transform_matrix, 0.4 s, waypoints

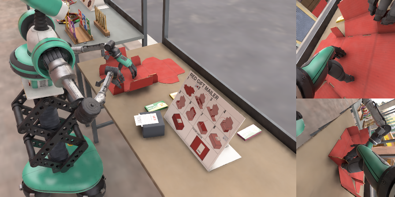R 393 -118 59, 45 -1 -90, -1 100 -1, 0, tips 15 38 124, 21 52 126, 4 53 124, -13 51 122, -28 51 109. L 502 25 17, 1 -1 -100, -71 70 -2, 83, tips 15 2 124, 21 -96 125, 4 -96 125, -12 -96 122, -28 -97 106. Base. Camera -134 -1527 1111, 36 71 -61, 89 -46 0
right matrix: -0.895 -0.005 0.445 0.393 -0.009 1.000 -0.006 -0.118 -0.445 -0.009 -0.895 0.059; gripper: 0.000; thumb: 0.015 0.038 0.124; index: 0.021 0.052 0.126; middle: 0.004 0.053 0.124; ring: -0.013 0.051 0.122; little: -0.028 0.051 0.109
left matrix: -0.702 -0.712 0.013 0.502 -0.712 0.702 -0.008 0.025 -0.003 -0.015 -1.000 0.017; gripper: 0.083; thumb: 0.015 0.002 0.124; index: 0.021 -0.096 0.125; middle: 0.004 -0.096 0.125; ring: -0.012 -0.096 0.122; little: -0.028 -0.097 0.106
base: 0.000 0.000 0.000

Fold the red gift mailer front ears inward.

right matrix: -0.957 -0.006 0.289 0.403 -0.013 1.000 -0.024 -0.116 -0.288 -0.027 -0.957 0.061; gripper: 0.001; thumb: 0.020 0.075 0.106; index: 0.019 0.031 0.116; middle: 0.005 0.046 0.121; ring: -0.012 0.047 0.120; little: -0.028 0.049 0.109
left matrix: -0.702 -0.712 -0.003 0.500 -0.712 0.702 0.005 0.025 -0.001 0.006 -1.000 0.007; gripper: 0.087; thumb: 0.016 0.003 0.124; middle: 0.005 -0.103 0.125; ring: -0.013 -0.096 0.122
